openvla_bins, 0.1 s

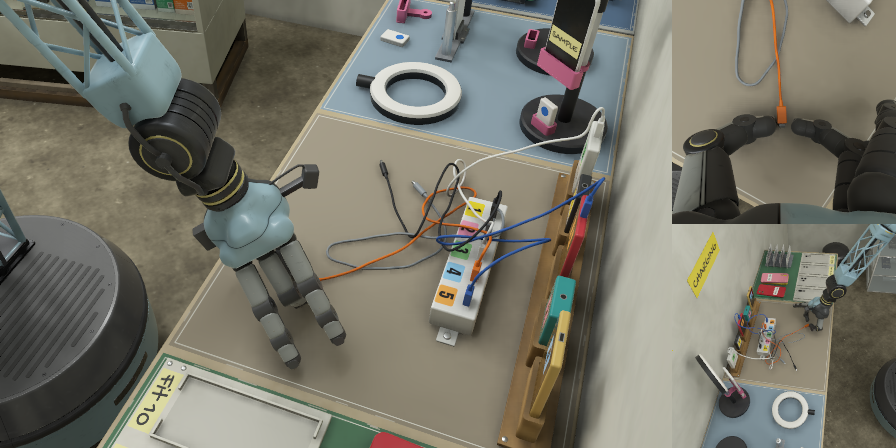R -49 75 895, 43 63 65, 22 62 -75, 18, tips 0 -22 158, 30 119 161, 0 19 160, -30 122 159. Camera 721, -1 -68 -73

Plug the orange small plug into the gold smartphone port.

128 128 128 128 128 128 30 128 128 128 128 128 128 128 128 128 128 129 127
